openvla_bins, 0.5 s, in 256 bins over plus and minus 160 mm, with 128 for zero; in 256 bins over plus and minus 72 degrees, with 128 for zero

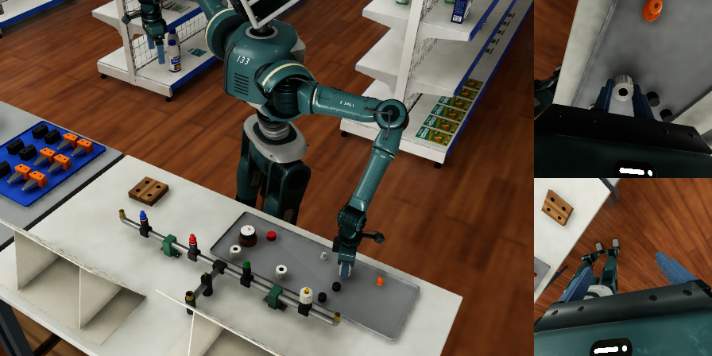R -390 -442 1913, -1 76 65, -44 -59 68, 110. L 236 272 1632, -1 77 64, -23 62 -75, 32. Base. Camera 2127, 1 -76 -65

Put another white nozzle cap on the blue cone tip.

128 128 128 128 128 128 255 112 109 117 128 116 118 49 128 128 128
